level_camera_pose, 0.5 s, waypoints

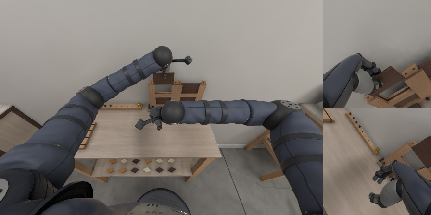R -24 446 302, 0 100 0, -43 0 90, 31, tips 15 24 124, 24 70 125, 6 70 125, -10 40 66, -21 39 59. L 20 325 553, 0 96 26, -2 26 -96, 2, tips 14 -37 125, 24 -54 126, 6 -54 126, -10 -42 57, -22 -41 52. Base. Head 12 47. Camera 617, 0 73 68, 100 0 0
R494611326500600500457500590031t500500500i500500500m500500500r500500500l500500500 L505581388500596526498526404002t500500500i500500500m500500500r500500500l500500500 B500500500 E500500

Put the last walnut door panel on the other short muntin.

R494611325500600500457500590031 L505582391500599514498514401000t501491497i499504499m500504498 E501500
